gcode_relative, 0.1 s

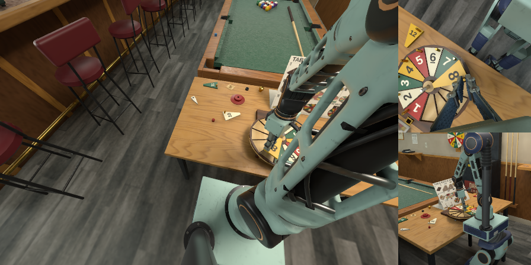R 298 -87 137, -14 -15 -98, -76 65 1, 9. Base. Camera -16 150 660, 50 12 -86, 24 -97 0

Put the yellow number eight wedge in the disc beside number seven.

G91 G1 X-0.1 Y-0.2 Z-7.3 A0.0 B0.0 C0.0 S0.0
